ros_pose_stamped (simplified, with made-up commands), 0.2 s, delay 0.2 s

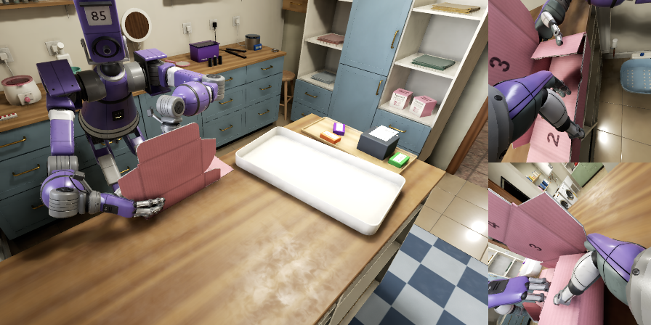R 635 -111 73, -33 92 -20, 93 28 -24, 96, tips 16 -8 123, 21 105 124, 4 106 125, -12 106 122. L 529 20 50, -22 23 -95, -65 69 32, 81, tips 15 2 125, 21 -93 127, 4 -95 126, -12 -97 122. Base. Camera 1333 -301 685, -62 51 -60, 62 78 3
right_pose: {position: {x: 0.6354, y: -0.1109, z: 0.0733}, orientation: {x: -0.520, y: -0.573, z: -0.297, w: 0.560}}
right_gripper: {position: 0.0960}
right_thumb: {thumb_x: 0.0157, thumb_y: -0.0080, thumb_z: 0.1229}
right_index: {index_x: 0.0213, index_y: 0.1053, index_z: 0.1240}
right_middle: {middle_x: 0.0038, middle_y: 0.1059, middle_z: 0.1253}
right_ring: {ring_x: -0.0120, ring_y: 0.1062, ring_z: 0.1220}
left_pose: {position: {x: 0.5293, y: 0.0196, z: 0.0502}, orientation: {x: 0.367, y: -0.916, z: -0.151, w: 0.057}}
left_gripper: {position: 0.0812}
left_thumb: {thumb_x: 0.0155, thumb_y: 0.0025, thumb_z: 0.1245}
left_index: {index_x: 0.0208, index_y: -0.0927, index_z: 0.1272}
left_middle: {middle_x: 0.0042, middle_y: -0.0948, middle_z: 0.1256}
left_ring: {ring_x: -0.0124, ring_y: -0.0969, ring_z: 0.1217}
base: {forward: 0.0000, left: 0.0000, turn_left: 0.000}

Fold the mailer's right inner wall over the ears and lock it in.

right_pose: {position: {x: 0.6351, y: -0.1108, z: 0.0718}, orientation: {x: -0.520, y: -0.575, z: -0.297, w: 0.557}}
right_gripper: {position: 0.0956}
right_thumb: {thumb_x: 0.0113, thumb_y: -0.0069, thumb_z: 0.1226}
right_index: {index_x: 0.0213, index_y: 0.1060, index_z: 0.1245}
right_middle: {middle_x: 0.0038, middle_y: 0.1062, middle_z: 0.1254}
right_ring: {ring_x: -0.0124, ring_y: 0.1068, ring_z: 0.1220}
left_pose: {position: {x: 0.5347, y: 0.0101, z: 0.0985}, orientation: {x: 0.305, y: -0.951, z: -0.049, w: 0.020}}
left_gripper: {position: 0.0748}
left_thumb: {thumb_x: 0.0154, thumb_y: -0.0057, thumb_z: 0.1249}
left_index: {index_x: 0.0208, index_y: -0.0873, index_z: 0.1254}
left_middle: {middle_x: 0.0042, middle_y: -0.0882, middle_z: 0.1247}
left_ring: {ring_x: -0.0124, ring_y: -0.0889, ring_z: 0.1217}
base: {forward: 0.0002, left: 0.0000, turn_left: 0.000}
